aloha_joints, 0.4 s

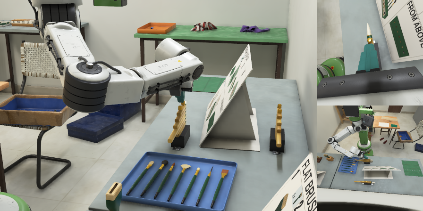R joints 61 75 -99 124 -86 55 -33, 659 158 956, 0 66 -75, 100 1 0, 0. Torso joints 410. Base. Camera 922 -1143 1373, -24 92 -32, 97 25 -1
[1.063, 1.315, -1.734, 2.158, -1.506, 0.952, -0.578, 0.00, 0.410, 0.000, 0.000, 0.000]

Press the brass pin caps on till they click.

[0.948, 1.314, -1.728, 2.143, -1.574, 0.921, -0.462, 0.00, 0.410, 0.000, 0.000, 0.000]
